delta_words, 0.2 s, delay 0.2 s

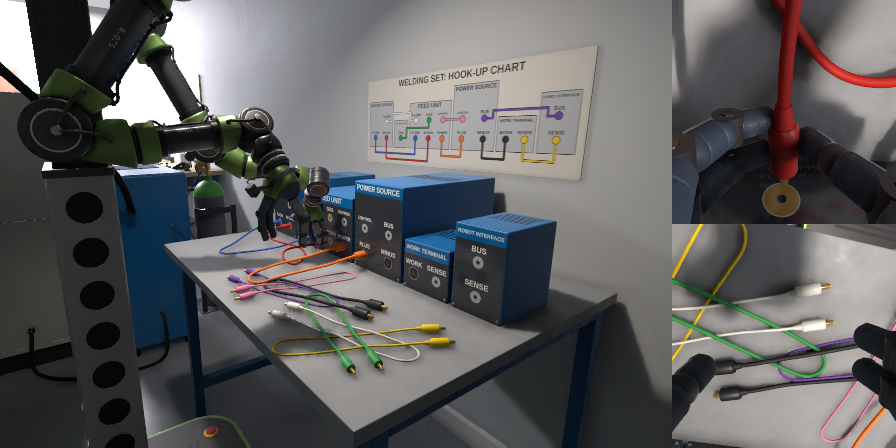R -111 220 839, 3 100 5, -79 0 62, 84, tips 0 -51 146, 12 50 147, -12 50 147. L -67 376 1343, 13 99 9, -56 0 83, 10, tips 0 14 144, 12 -13 146, -12 -13 146. Base. Camera 1230, 0 22 97, 100 0 0

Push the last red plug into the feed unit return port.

R right 0 open 1t500500500i500501500m500501500 L right 9 up 2 away 9 tipaway 1 cw 5 tipright 1 close 10t500477488i500521490m500521489 B500500500
